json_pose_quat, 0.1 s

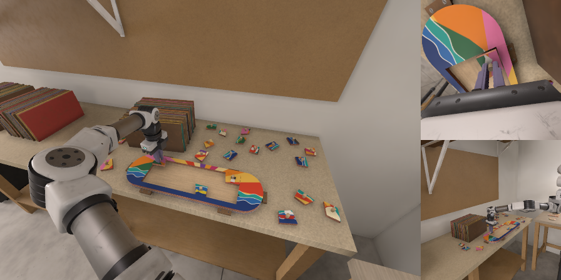R 760 344 52, 0 0 -100, 97 -25 0, 10. Base. Head 11 39. Camera 254 16 607, 77 15 -63, 19 -98 0
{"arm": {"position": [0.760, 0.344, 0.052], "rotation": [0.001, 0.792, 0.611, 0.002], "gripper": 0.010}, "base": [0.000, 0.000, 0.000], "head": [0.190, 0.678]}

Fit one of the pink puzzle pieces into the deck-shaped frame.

{"arm": {"position": [0.759, 0.343, 0.049], "rotation": [0.001, 0.794, 0.607, 0.002], "gripper": 0.000}}
